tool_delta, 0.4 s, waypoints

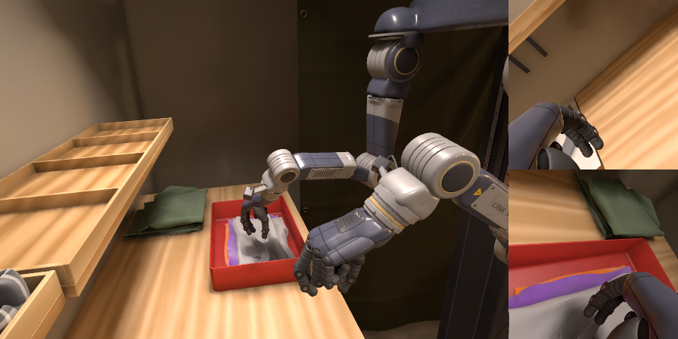R -23 487 782, 7 100 -6, -71 9 70, 37, tips 15 21 125, 24 72 125, 6 73 125, -10 40 66, -21 40 60. L 91 344 391, -11 99 0, 99 11 0, 32, tips 15 -23 124, 24 -70 125, 6 -70 125, -10 -41 66, -21 -39 59. Base. Camera 596, -2 35 94, 100 6 0

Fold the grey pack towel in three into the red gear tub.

R499495507499497450501t500500500i500500500m500500500r501500500l500500500 L500500500500500500501t500501500m500501500r500500500l500500500
